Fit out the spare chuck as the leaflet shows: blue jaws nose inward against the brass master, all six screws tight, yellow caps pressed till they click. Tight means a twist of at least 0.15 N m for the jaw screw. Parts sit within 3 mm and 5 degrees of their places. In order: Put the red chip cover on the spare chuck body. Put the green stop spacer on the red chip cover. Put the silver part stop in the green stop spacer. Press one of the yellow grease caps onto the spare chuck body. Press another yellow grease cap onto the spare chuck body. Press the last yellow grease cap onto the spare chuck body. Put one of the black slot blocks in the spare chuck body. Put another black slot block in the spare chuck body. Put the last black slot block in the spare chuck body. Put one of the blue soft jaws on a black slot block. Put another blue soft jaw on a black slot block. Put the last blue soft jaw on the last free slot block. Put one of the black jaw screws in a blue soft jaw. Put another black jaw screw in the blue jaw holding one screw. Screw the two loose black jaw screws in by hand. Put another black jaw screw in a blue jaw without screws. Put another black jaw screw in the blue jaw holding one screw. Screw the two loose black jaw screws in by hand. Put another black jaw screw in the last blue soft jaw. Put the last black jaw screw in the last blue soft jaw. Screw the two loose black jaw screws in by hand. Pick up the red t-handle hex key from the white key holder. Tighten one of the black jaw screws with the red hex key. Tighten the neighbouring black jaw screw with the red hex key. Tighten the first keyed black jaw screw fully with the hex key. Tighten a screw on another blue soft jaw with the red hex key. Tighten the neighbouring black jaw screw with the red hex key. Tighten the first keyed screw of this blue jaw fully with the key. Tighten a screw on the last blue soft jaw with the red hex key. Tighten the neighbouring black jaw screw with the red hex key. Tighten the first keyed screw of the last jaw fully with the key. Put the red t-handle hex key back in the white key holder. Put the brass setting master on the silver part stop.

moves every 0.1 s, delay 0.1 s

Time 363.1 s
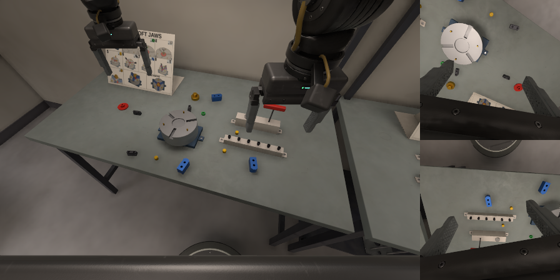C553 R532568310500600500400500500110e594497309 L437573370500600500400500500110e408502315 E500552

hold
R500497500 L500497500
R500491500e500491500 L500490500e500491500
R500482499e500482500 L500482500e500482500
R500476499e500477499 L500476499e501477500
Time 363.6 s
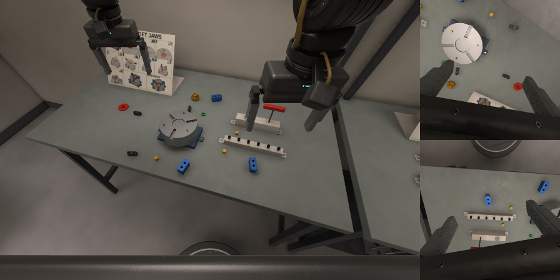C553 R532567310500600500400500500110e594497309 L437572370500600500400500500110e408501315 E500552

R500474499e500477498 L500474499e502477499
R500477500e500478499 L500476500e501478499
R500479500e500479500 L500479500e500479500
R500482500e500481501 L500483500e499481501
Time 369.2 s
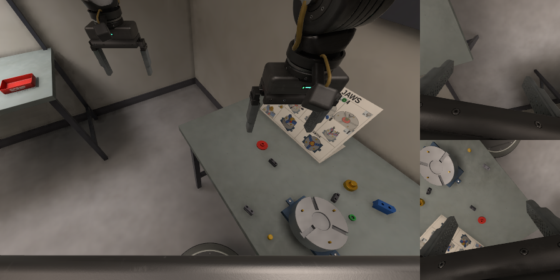C553 R532568310500600500400500500110e594497308 L437573370500600500400500500110e409502315 E500552

R501499497 B500500427
B500500423
B499500422
B499500421
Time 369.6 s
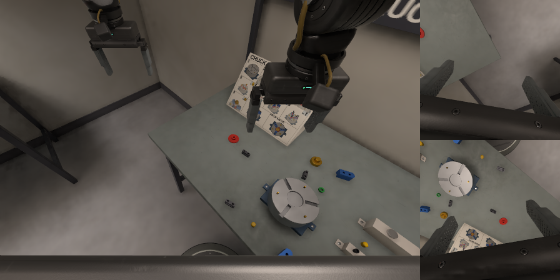C553 R532567310500600500400500500110e594497309 L437573370500600500400500500110e409502316 E500552

L500500500 B500500421
B500500425
B500500431
B500500438
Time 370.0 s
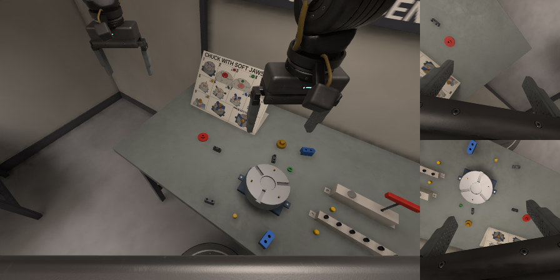C553 R532567310500600500400500500110e594497309 L437573370500600500400500500110e409502316 E500552

L498500499 B500500446
B499500457
B500500467
L498499499 B500500479
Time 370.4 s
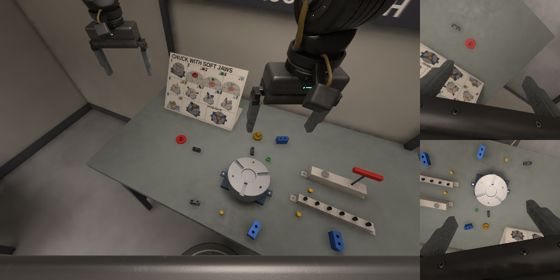C553 R532567310500600500400500500110e594497309 L437573370500600500400500500110e408502316 E500552

R498500500 B500500491
L498500500
hold
hold
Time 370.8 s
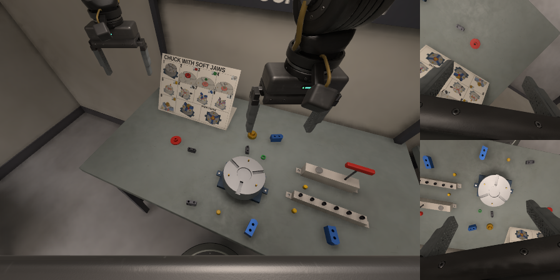C553 R532567310500600500400500500110e594497309 L437573370500600500400500500110e409502315 E500552

R500500500 L500500499
hold
hold
hold
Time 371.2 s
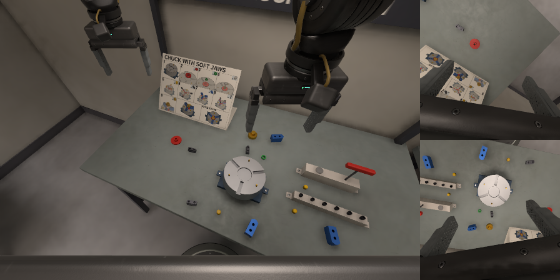C553 R532568310500600500400500500110e594497309 L437573370500600500400500500110e408502315 E500552

hold
E493501
E473505
E448510
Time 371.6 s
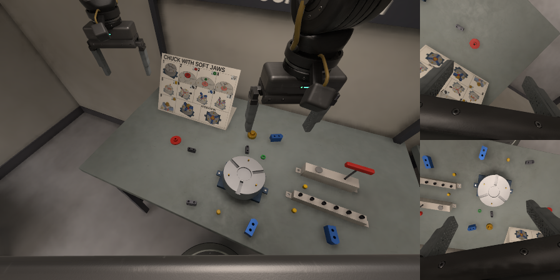C553 R530567311500600500400500497110e591497312 L432573368500600500400500497110e406502313 E498553

E433513
E439511
hold
hold
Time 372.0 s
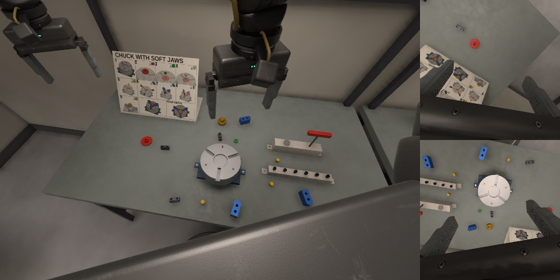C556 R509567318500600500404500473110e569497334 L401572349500600500404500473110e389501288 E484555

hold
hold
hold
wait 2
R504510511500507500460e507501500 L502514503500503500460e500502502
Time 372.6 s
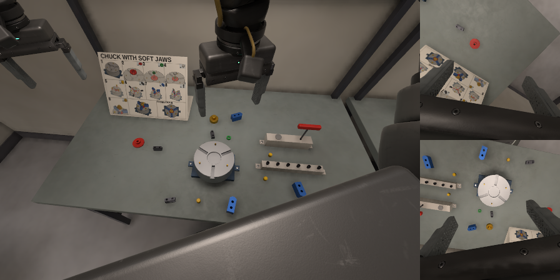C556 R507567318500600500404500471110e567496335 L399572347500600500404500471110e388501286 E483556

R508521524500515500460e513501499 L505530506500506500460e501505505
R511532536500523500460e516501498 L507546510500509500460e501514510
R514538544500528500460e514500497 L508555513500511500460
R515541547500530501462e511504500 L508559513500511500460
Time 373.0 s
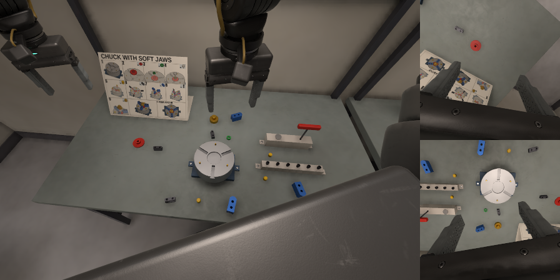C556 R511577329501600500400501495073e572497335 L401586350500600500402500480076e388507291 E483556

R514541547501530501500e509516509 L508559513501512500474
R515541547501530500500e508528516 L509560513501512500500
R516542547501530500500e507533517 L509560513501512500500e505543520
R516541547501530500500 L509559513500512500500e505549518
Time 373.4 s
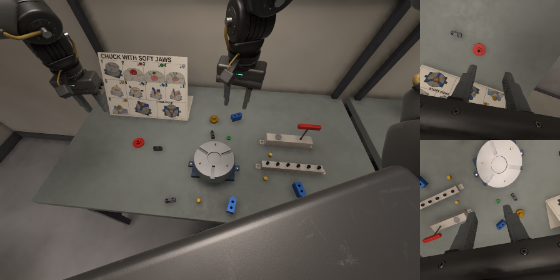C556 R517594349500600499407501538042e575507340 L405611355500600500400500497042e390523299 E483556

R515542547501531500500 L509560512500512500500e511548518
R514541546501530500500 L508558513501511500500e516543516
R514542546501530500500e500539514 L508559512501512500500e518547514
R515541546501530500500 L509558512501512500500e521551511
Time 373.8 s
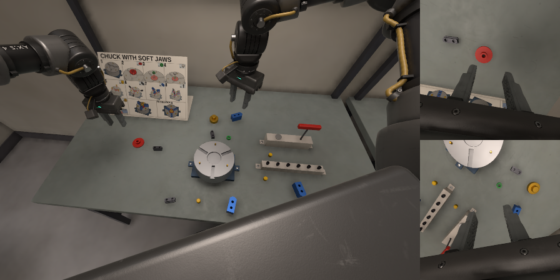C556 R524612368500600499433501574042e576522346 L408637360500600500401500515042e397543306 E483556

R515542547501530500500 L508556512501511500500e523553509
R514541547501530500500 L506545509501508500500e522545507
R513539544501529500500 L503534505500504500500e519532502
R510531535502523500500 L500517502e511515502
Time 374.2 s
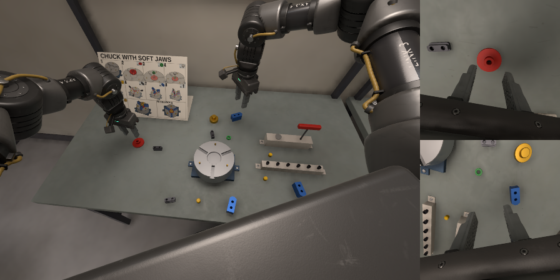C556 R530630388500600499470501596042e570537350 L411659364500600500404501528042e406562309 E483556

R508522524502516500500 Le503505501
R504510513501509500500
R500503503
hold
